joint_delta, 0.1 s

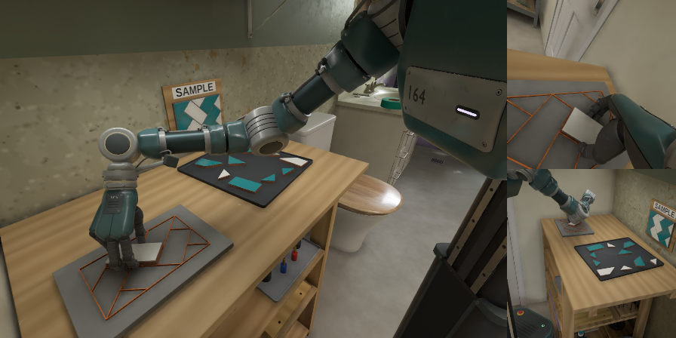R joints 39 22 -36 69 70 -84 -73, 557 -76 34, 0 -3 -100, -8 100 -3, 45, tips 15 16 124, 24 76 125, 6 76 125, -11 43 56, -22 42 51. Torso joints 812. Base. Camera 294 263 424, 3 -87 -49, -100 -2 -1

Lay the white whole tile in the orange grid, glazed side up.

R498501506495509503489485t501512499i500495499m500495499r500500500l500500500 B500500500
